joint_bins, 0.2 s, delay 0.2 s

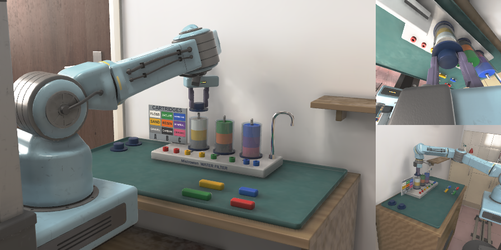R joints 18 78 82 56 139 -108 -155, 732 84 180, 1 1 -100, 74 -68 0, 34. Torso joints 537. Base. Camera -558 -664 445, 84 50 -22, 51 -86 0

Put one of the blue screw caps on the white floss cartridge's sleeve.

129 130 127 130 125 131 127 102 128 128 128 128
